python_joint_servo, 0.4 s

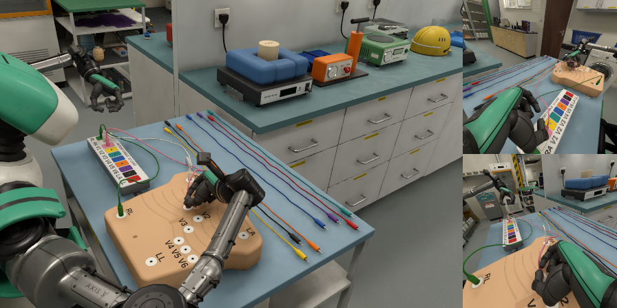R joints 119 73 -96 109 143 -65 -8, 447 -148 923, -53 44 -73, 64 77 0, 0, tips 20 37 105, 19 56 106, 7 43 71, -10 40 64, -21 39 58. L joints 86 98 -54 109 146 -77 -8, 412 295 974, -38 -56 -74, -82 58 -1, 5, tips 18 -32 106, 18 -61 107, 7 -43 74, -10 -40 66, -21 -39 60. Torso joints 114. Base. Camera 94 -792 1523, 51 68 -53, 82 -57 5
right.servo_j([2.085, 1.271, -1.677, 1.906, 2.494, -1.141, -0.142])
right.gripper.move(0.000)
right.move_thumb(0.020, 0.037, 0.105)
right.move_index(0.019, 0.056, 0.106)
right.move_middle(0.007, 0.043, 0.071)
right.move_ring(-0.010, 0.040, 0.064)
right.move_little(-0.021, 0.039, 0.058)
left.servo_j([1.499, 1.707, -0.948, 1.899, 2.548, -1.344, -0.144])
left.gripper.move(0.005)
left.move_thumb(0.018, -0.032, 0.106)
left.move_index(0.018, -0.061, 0.107)
left.move_middle(0.007, -0.043, 0.074)
left.move_ring(-0.010, -0.040, 0.066)
left.move_little(-0.021, -0.039, 0.060)
torso.move(0.114)
base.move(0.000, 0.000, 0.000)

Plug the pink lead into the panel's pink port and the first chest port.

right.servo_j([2.157, 1.254, -1.634, 1.877, 2.423, -1.204, -0.031])
right.gripper.move(0.006)
right.move_thumb(0.018, 0.032, 0.107)
right.move_index(0.018, 0.062, 0.108)
right.move_middle(0.007, 0.043, 0.075)
right.move_ring(-0.010, 0.040, 0.065)
right.move_little(-0.021, 0.039, 0.059)
left.servo_j([1.522, 1.663, -0.880, 1.879, 2.438, -1.380, -0.059])
left.move_thumb(0.018, -0.033, 0.106)
left.move_ring(-0.010, -0.040, 0.065)
base.move(0.000, 0.000, -0.001)
